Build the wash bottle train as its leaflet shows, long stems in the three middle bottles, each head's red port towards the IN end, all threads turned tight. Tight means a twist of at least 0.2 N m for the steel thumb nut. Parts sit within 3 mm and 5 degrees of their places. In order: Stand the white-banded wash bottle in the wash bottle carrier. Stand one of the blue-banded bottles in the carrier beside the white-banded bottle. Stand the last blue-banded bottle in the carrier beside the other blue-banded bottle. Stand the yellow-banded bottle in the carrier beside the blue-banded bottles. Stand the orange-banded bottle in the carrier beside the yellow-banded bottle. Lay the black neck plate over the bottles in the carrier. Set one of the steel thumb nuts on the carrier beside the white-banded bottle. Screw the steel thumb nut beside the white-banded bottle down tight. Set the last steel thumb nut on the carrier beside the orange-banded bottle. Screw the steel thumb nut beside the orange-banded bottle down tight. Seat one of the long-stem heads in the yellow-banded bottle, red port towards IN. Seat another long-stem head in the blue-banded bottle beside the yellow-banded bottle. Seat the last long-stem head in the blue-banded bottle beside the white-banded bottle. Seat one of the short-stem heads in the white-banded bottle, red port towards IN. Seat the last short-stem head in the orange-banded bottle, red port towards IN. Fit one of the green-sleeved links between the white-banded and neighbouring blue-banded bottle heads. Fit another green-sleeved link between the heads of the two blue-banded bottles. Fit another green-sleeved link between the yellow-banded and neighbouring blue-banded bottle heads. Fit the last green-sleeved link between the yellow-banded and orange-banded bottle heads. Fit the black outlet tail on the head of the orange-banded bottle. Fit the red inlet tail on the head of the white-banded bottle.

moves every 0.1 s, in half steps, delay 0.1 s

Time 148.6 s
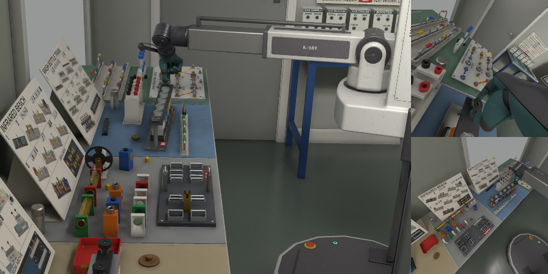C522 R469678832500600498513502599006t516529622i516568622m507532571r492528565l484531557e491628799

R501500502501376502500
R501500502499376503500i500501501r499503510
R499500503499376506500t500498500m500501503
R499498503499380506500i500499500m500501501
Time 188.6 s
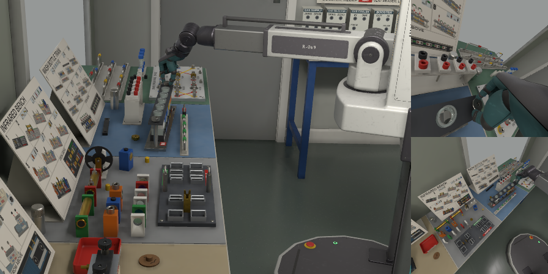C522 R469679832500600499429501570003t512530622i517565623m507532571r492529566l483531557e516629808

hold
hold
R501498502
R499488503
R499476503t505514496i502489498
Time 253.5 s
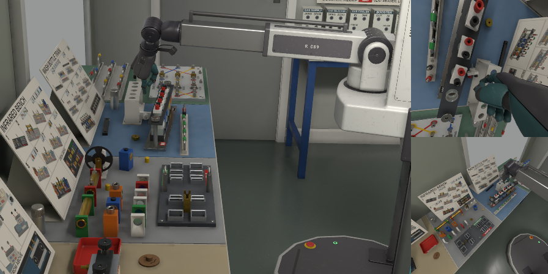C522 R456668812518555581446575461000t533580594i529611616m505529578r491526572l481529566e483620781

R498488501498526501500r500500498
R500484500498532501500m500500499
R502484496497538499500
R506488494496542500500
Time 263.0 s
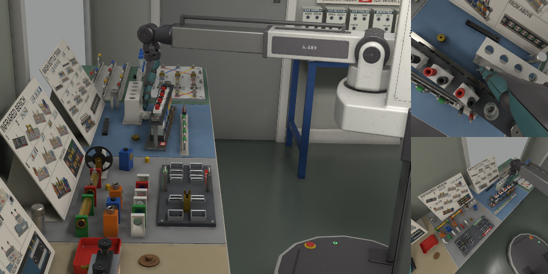C522 R470684809573566485433574499026t556604575i527641592m504649597r482641593l460620581e476630812

R497512495
R499508498
hold
hold
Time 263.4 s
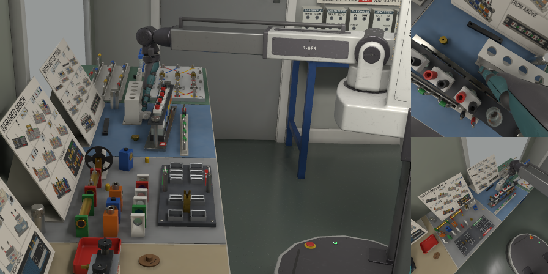C522 R469686807573566483433574497026t556604575i527641592m504649597r482641593l460620581e476632813

hold
R501502502
hold
R500504500
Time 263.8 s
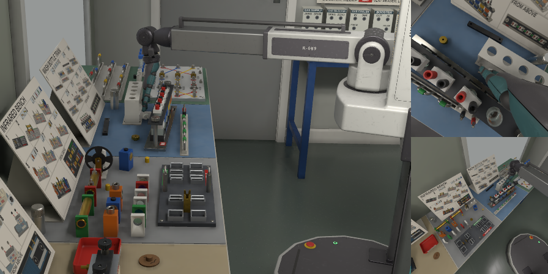C522 R469686807573566483433574497026t556604575i527641592m504649597r482641593l460620581e476632813

hold
R498504501
R498504501i500498502
R501500502m500500501
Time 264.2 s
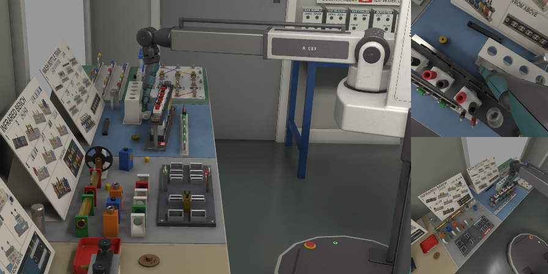C522 R469686807573566483433574497026t556604575i527641591m504649597r482641593l460620581e476633813

Ri499499501
Rm500501499
R498500501i500501499
hold
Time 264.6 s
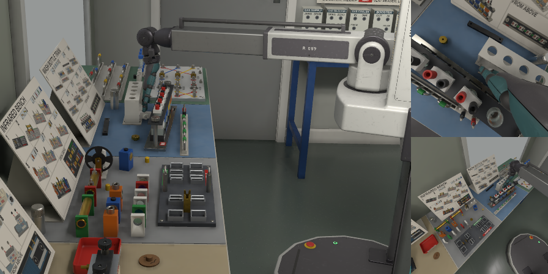C522 R469686807573566483432574497026t556604575i527640593m504650598r482641593l460620581e476633813

Rm500501499
hold
R500500500i500500499m500501498
R501500494
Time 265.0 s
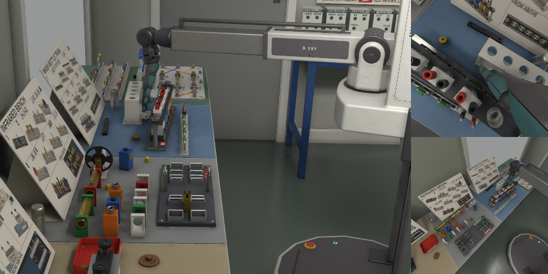C522 R469686807573566483433574497026t556604575i527640592m504650597r482641593l460620581e476633813

R503502491
R503502491i499499501m500501498
R503500491i500500501
R502500489
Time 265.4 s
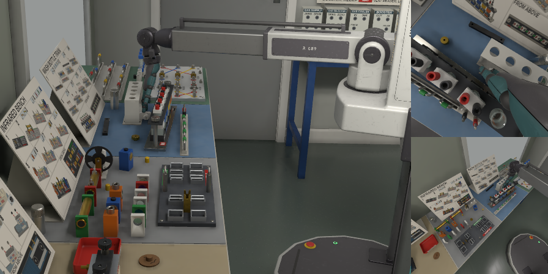C522 R470686805573566483432574497027t556604575i526640592m504651595r482641593l460620581e476633811

R502502489501500497500i500499501m501500499
R502502489i500500499m501500499
R504502488m502500499
R504502488i500500501m502498501
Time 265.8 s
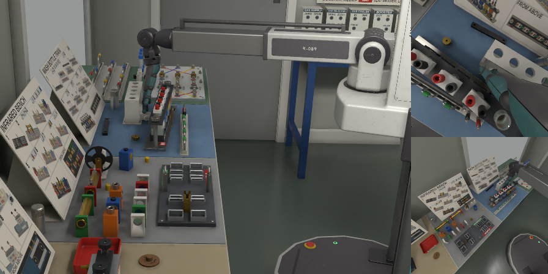C522 R470686803573566483433574498027t556604575i526640592m504652594r482641593l460620581e477633809

R503502491i501502499
R503502491i501501500m502496504
R503502491m502496505
R502502489i500499501
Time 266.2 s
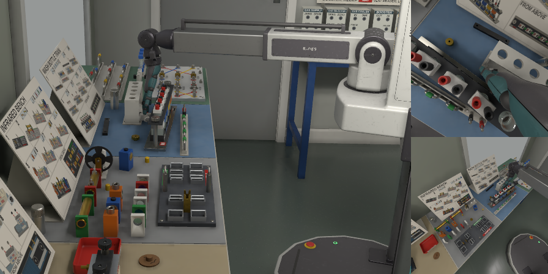C522 R471686801573566483433574498027t556604575i527641592m504651594r482641593l460620581e478633807

R502502489i499499501
R505502490m502500500
R505504490i499501499m502500500
R504504488
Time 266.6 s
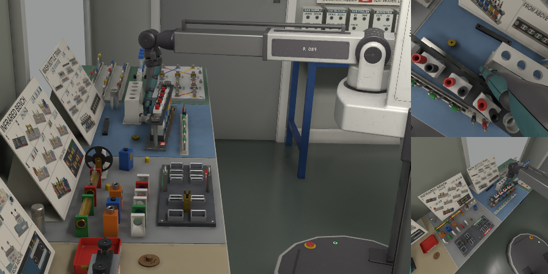C522 R472687798573566483433574498026t556604575i527640593m504650595r482641593l460620581e478633805

R501502487m503500501
R501502487
R501502487i500500499m505499502
R500504488i500498502m505497504
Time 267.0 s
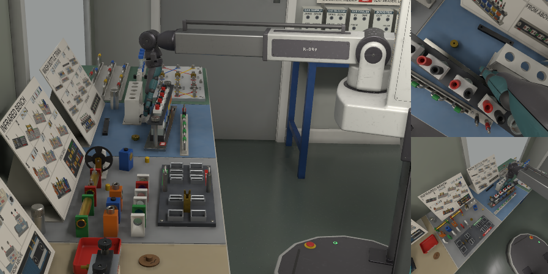C522 R472687796573566483433574499026t556604575i527641592m503650596r482641593l460620581e479633803

R500504488i500499500m505496505
R500504488
R501502487i500500501
R501502487m505498502
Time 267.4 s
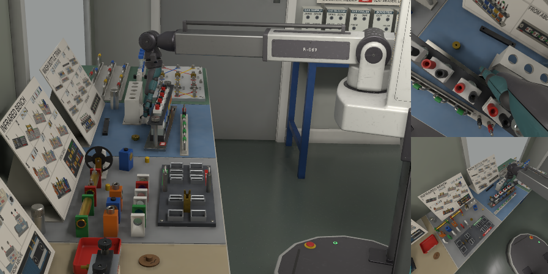C522 R472687794573567483432574499025t556604575i527639593m504648599r482641593l460620581e479633801

R500502488i499499501
R500502488i499501499m505499501
R499502487i499500500m505500500
R500502488i499501498
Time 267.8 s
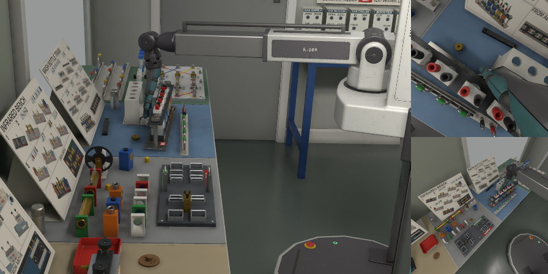C522 R472687791573566483433574498025t556604575i527640593m505648599r482641593l460620581e479633798

R500502488i499500499m503500500
R501500490i500501498m501500500
R501500490i499500500m501501499
R501500490i500501500m500501499
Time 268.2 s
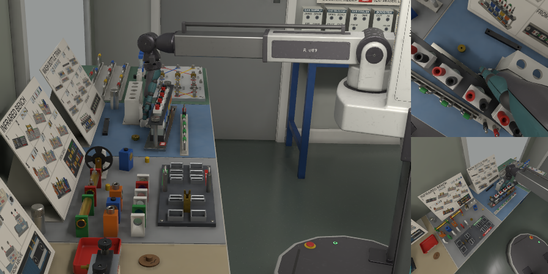C522 R472687788573566483433574498026t556604575i527640591m507649598r482641593l460620581e479633796

R501500490i500500501
R499500491m499501499
R498500494
Ri500500499m499501499
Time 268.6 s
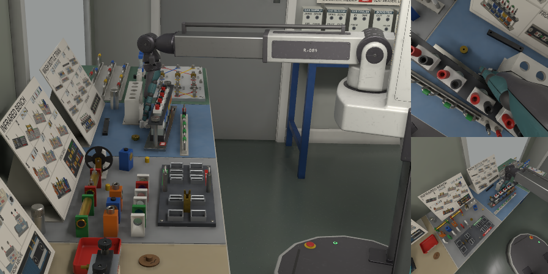C522 R472687786574566483433574498026t556604575i526640592m505650597r482641593l460620581e479633794

Ri501500500
hold
hold
hold
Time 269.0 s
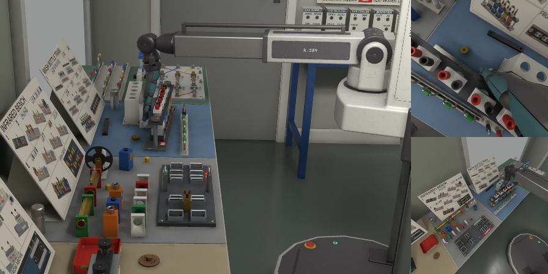C522 R472687786574566483433574498026t556604575i527641592m504650597r482641593l460620581e479633794

R500502500m501500500
R498504494i499500499
R497504488
R496502483502498499500i499500500
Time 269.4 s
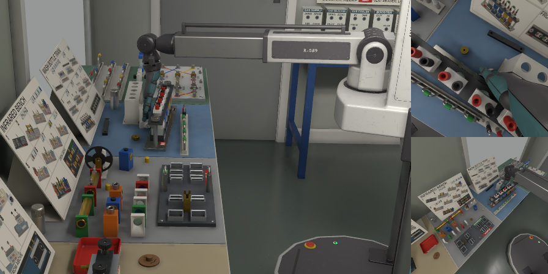C522 R472687785573566483433574498026t556604575i527640592m503650597r482641593l460620581e479634793

R495502482m502499500
R495502482i500500501
R495504482500498500500m503500499
R494504480i501500500m504499500
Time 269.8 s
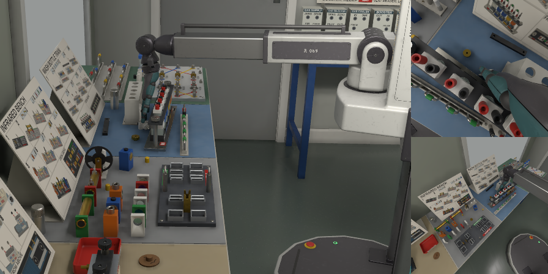C522 R471687781573566484433574499026t556604575i526640592m502649597r482641593l460620581e478633790

R494502480i501499501m504498501
R494502480499498498500i500498502m504499500
R494504483
R494504483499498498500i500500499m505502498
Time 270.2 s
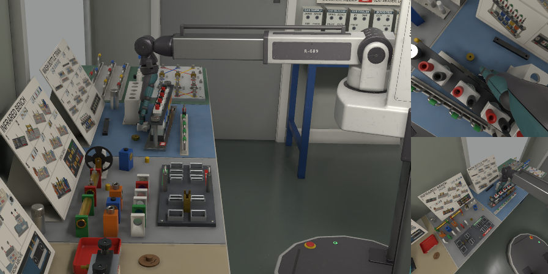C522 R469687777573567485432573499024t556604575i527640593m502646599r482641593l460620581e477633786

R492504481m506503497
R490504480499498498500m507502499
R489504483i499499501m506503498
R487504484498498501500i499500500m506503498
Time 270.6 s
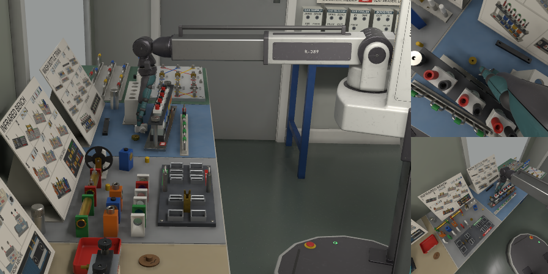C522 R468688774572567485432573499024t556604575i528640592m503647599r482641593l460620581e476633782

R487504487498500504500i498500500m506502499
R486504490498500504500
R483504492500500504500m504503497
R482504495500500504500
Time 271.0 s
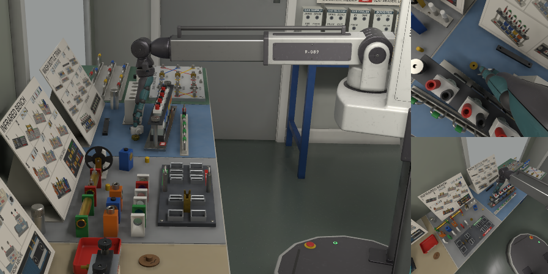C522 R465688771570570485430571499025t556604575i527640592m507648599r482641593l460620581e475634780

R482504495500500507500i499501500m501501498
R483506496500502507500
R483506496500502507500i499500501m500501498
R483508496500502507500i500501499m499503497
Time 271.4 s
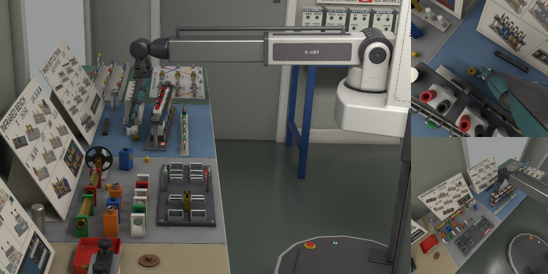C522 R461689770566573485426567500025t556604575i526640593m508648598r482641593l460620581e474634778

R483506496i500499501m499502498
R489504498499500503500m498502497
Ri501500500m498502498
Ri501502498m499502498
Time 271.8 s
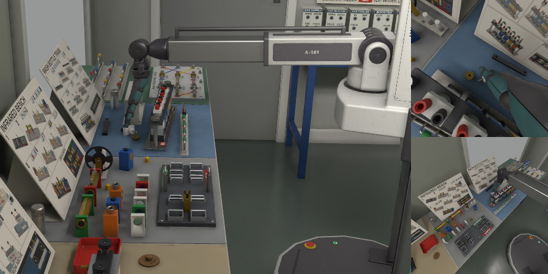C522 R458690769563576484423564501025t556604575i525638594m505650596r482641593l460620581e473634778

Ri502502497
Ri502502497m499498502
Ri502502497m499499502
R498492501i501500499m500498502
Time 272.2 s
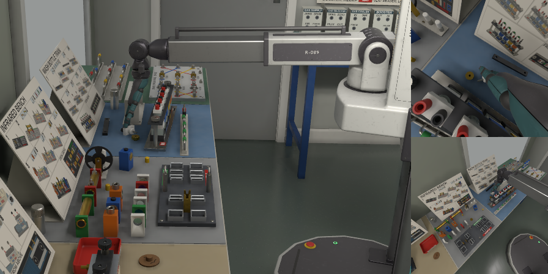C522 R458690769563576484423564501027t556604575i527640593m505651595r482641593l460620581e473634778

R498478501m500499501
R495472503499496503500i500500499
R489480502495490508500i499500500
R484492501493482514500
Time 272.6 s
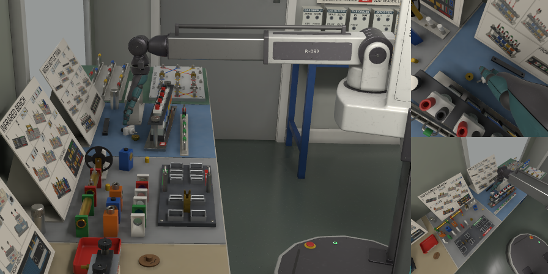C522 R457686769563577485422563499026t556604575i527640591m504650597r482641593l460620581e473631778

R478502502488472522500i500500501
R475506502485466529500
R473508503484462530500
R473510503483460533500
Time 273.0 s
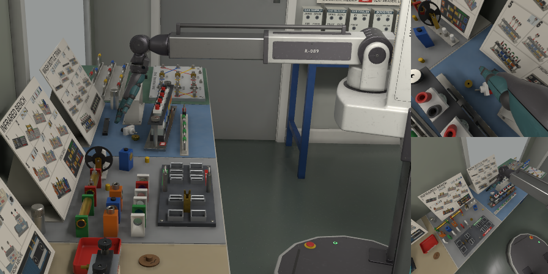C522 R452687769552585491416548477026t556604575i527640592m504650597r482641592l460620581e474631780

R472510504483460533500i500500499
R473510503483460533500i500501499
R472510504483460533500i499500500
R472512504483460533500
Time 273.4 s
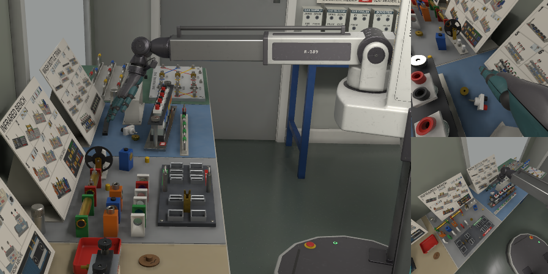C522 R446689769533594493419524447026t556604575i527641591m504650597r482641592l460620581e475635786

R472512504483462533500i500499501
R476510504485468529500
R484506505490476521500
R492504503493484512500
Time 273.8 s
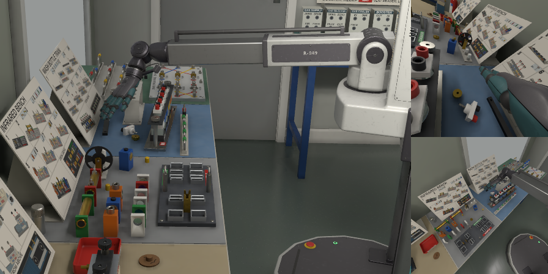C522 R439692769514598488433501426026t556604575i527640592m504650597r482641592l460620581e473641793

hold
R498500501
hold
hold
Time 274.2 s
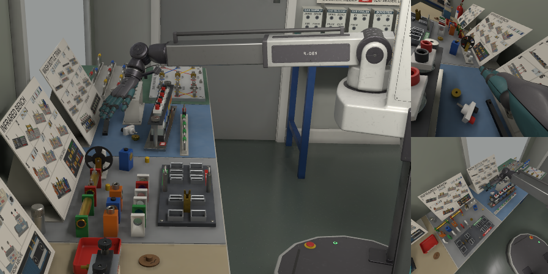C522 R438692770512598487437497423026t556604575i527640592m504650597r482641592l460620581e472642795

Rt503498501i499499502m500499501
Rt518481511i496491510m499482516r500494506l500499502
Rt521453529i492478519m499436526r502459525l502483514
R501500502t500426543i490474520m500406507r506413514l510446520
Rt459412539i493473516m502410479r508404485l518423500
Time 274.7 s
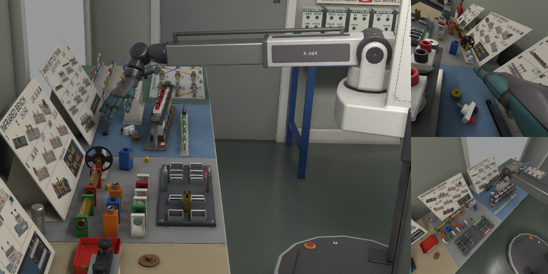C522 R438692769512598487437497423028t571587585i523631602m503629614r483631602l461617585e472642795

Rt445428522i496482509r507430463l518432478
Rt457457505l518464471
Rt479480497m501494492l511491484
Rt489491497m501496493r500499497l503497493
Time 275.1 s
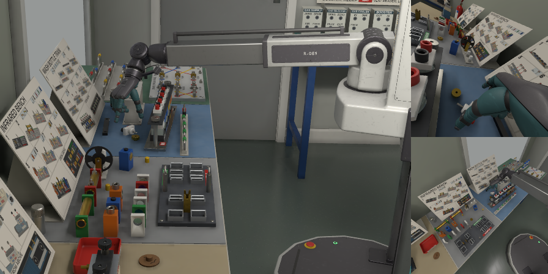C522 R439692770512598487437498423059t527498625i515604618m505540595r491533584l479536579e472642795

R501504502t493499498i500497501m501497494r500499497l502499496
R501512502499502503500t495505499i500494502
R501516502t498510500i500491503
R501518502t500511500i500490503r500500499
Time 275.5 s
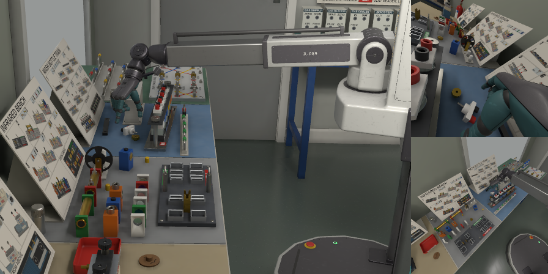C522 R439693770511599487436497423061t516493622i515601619m506536588r491531579l482532571e473644795

R501520502t500511500i500490502
R501520502t500511500i500490502
R501520502t500510500i500490501
R500520500t500503500i500496501m500500499r500500499l501500499
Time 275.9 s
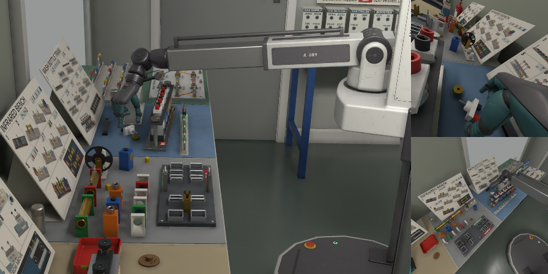C522 R439698770510599487436497423041t515506622i515589622m507536587r492531578l482532571e473647795

R500518500t500495500i499500500r499500500l501500500
R501516502t500497500i500499500
R499514503t500501500
Rt500504500i500497500
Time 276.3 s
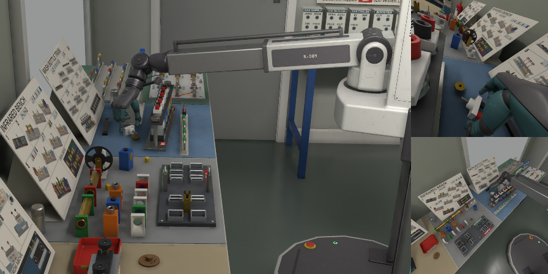C522 R439702769510599487436497423038t515507622i515585623m507536586r491531578l482532570e473651795

Rt500505500
Rt500505499i500494500r501500499l501500500
Rt500499500i500497500
Rt500501500i500495500
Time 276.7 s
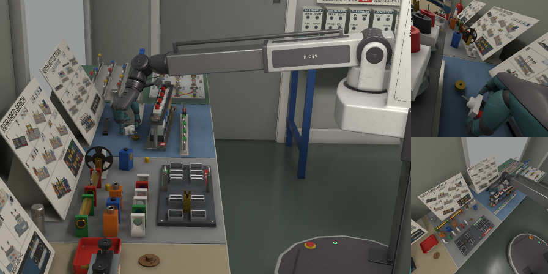C522 R439703770510599487436497423031t515512622i515581623m507536586r491531578l482532570e473652795

Rt500502500i500495500
Rt500504500i500495500l500500501
Rt500505500i500496500
Rt500504500i500496500
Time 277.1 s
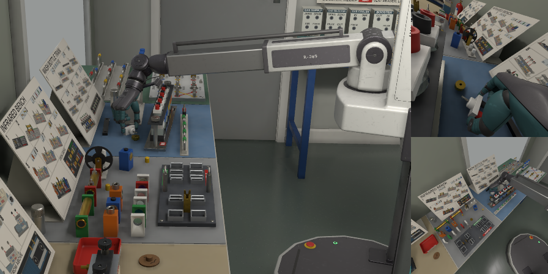C522 R439703769510599487436497423025t515515622i515574623m507536586r492532578l482532570e473652795

Ri500496500
Rt500501500i500498500
Rt500507499i500493499m500499498r500499497l501500498
Rt501513497i501487498m500498496r500499496l502499496
Rt501515497i502486498m500498496r500499496
Rt501517496i502484497m500498496r500499496l502499496
Rm500498496r500499496l502499496
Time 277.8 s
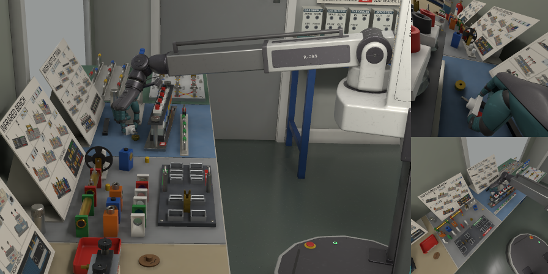C522 R439703770510599487436497423020t515518622i515572623m507535583r492531575l483531567e473652795

Rt501516497m500499496r500499496l501499496
Rm500499496r500499496l501499496
R501490502m500499496r500499496l501500497
R501474502m500499496r500499496l501500497
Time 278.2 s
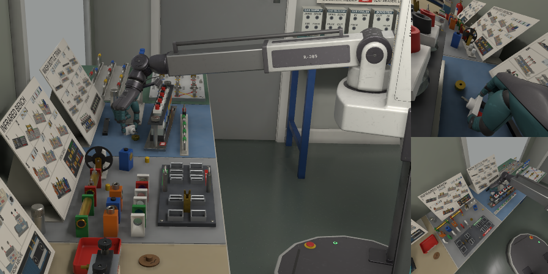C522 R439702770510599487436497423019t515518622i515571623m507533578r492529571l484530562e473652795

R500458500509506503500m500499496r500499496
R501446497530518509500m500499496r500499496l500501498
R503442493546528513500
R505444492552534514500m500500497r499500497l500501499
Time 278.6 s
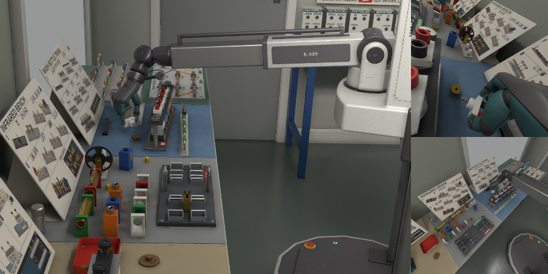C522 R439694769506600500430504429019t515518622i515571623m507532573r493528567l483530558e476643790

R502446496553534516500
R501446502555534515500
R499450510555534515500m500501498r500501497
R499456520556534516500
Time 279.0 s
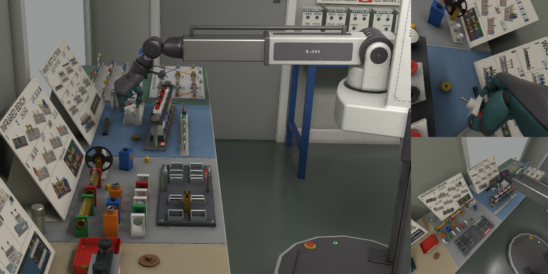C522 R439682770501593536414519453019t515518622i515571623m507532571r492528565l483531557e485630770

R498464530556534516500
R496472538556534516500
R496478545555534515500
R495484548556534514500
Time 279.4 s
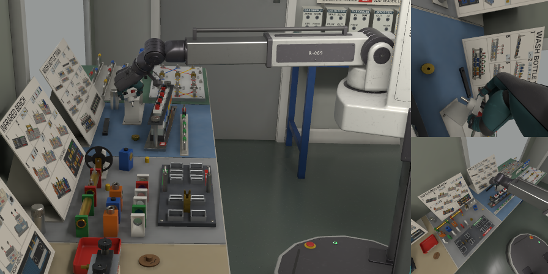C522 R439675778505573568403521485019t515518622i515571623m507533570r492529564l483531557e488629754

R495486548557534515500
R495486551557534515500
R495490551555532515500
R494492549551532512500
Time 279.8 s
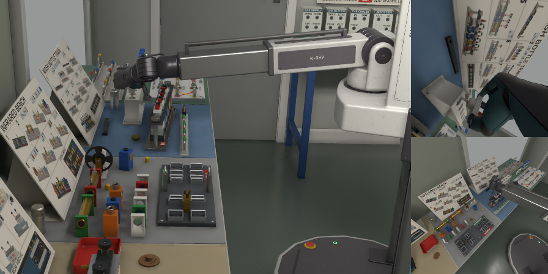C522 R439670789518543589402511515019t515518622i515571623m507533570r492529564l483531557e483639745

R494500539540526510500
R497516525523514506500
R501518516511506502500
R501510509
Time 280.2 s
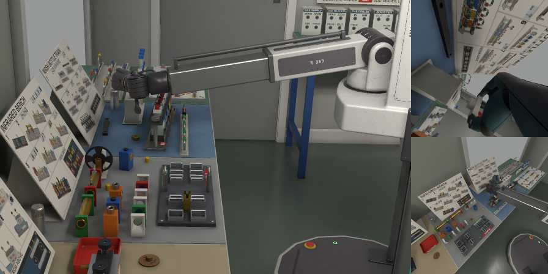C522 R438671795530523593405499531019t515518622i515571623m507533570r492529564l483531557e475652744

hold
R499500503
hold
R499506503
R500514500
